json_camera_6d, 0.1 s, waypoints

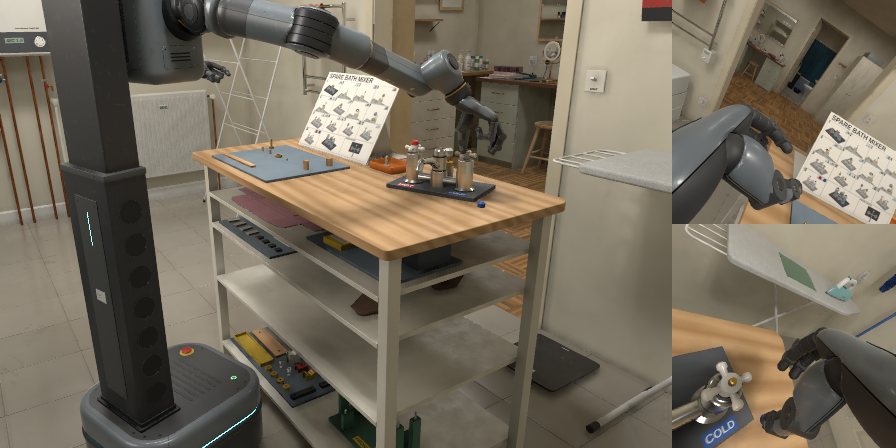R 358 -191 1417, 1 95 32, 100 1 -5, 54, tips 16 12 124, 27 82 125, 6 82 124, -13 40 66. L -419 -544 2074, 83 49 -27, -46 30 -84, 19, tips 17 -22 124, 26 -71 125, 6 -44 75, -13 -40 67. Base. Camera 1288, -1 -94 -34
{"right": {"position": [0.358, -0.191, 1.417], "rotation": [0.047, -0.319, 0.947, 0.999, 0.009, -0.047], "gripper": 0.054, "thumb": [0.016, 0.012, 0.124], "index": [0.027, 0.082, 0.125], "middle": [0.006, 0.082, 0.124], "ring": [-0.013, 0.040, 0.066]}, "left": {"position": [-0.419, -0.544, 2.074], "rotation": [0.326, -0.818, -0.474, -0.456, 0.303, -0.837], "gripper": 0.019, "thumb": [0.017, -0.022, 0.124], "index": [0.026, -0.071, 0.125], "middle": [0.006, -0.044, 0.075], "ring": [-0.013, -0.040, 0.067]}, "base": [0.000, 0.000, 0.000]}

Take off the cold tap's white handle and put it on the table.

{"right": {"position": [0.353, -0.210, 1.434], "rotation": [-0.042, -0.327, 0.944, 0.999, -0.022, 0.037], "gripper": 0.053, "thumb": [0.016, 0.012, 0.124], "index": [0.026, 0.082, 0.125], "middle": [0.006, 0.082, 0.124], "ring": [-0.013, 0.041, 0.066]}, "left": {"position": [-0.419, -0.543, 2.074], "rotation": [0.327, -0.822, -0.467, -0.456, 0.296, -0.839], "gripper": 0.020, "thumb": [0.017, -0.021, 0.123], "index": [0.026, -0.072, 0.125], "middle": [0.006, -0.044, 0.074], "ring": [-0.013, -0.040, 0.066]}, "base": [0.000, 0.000, -0.001]}
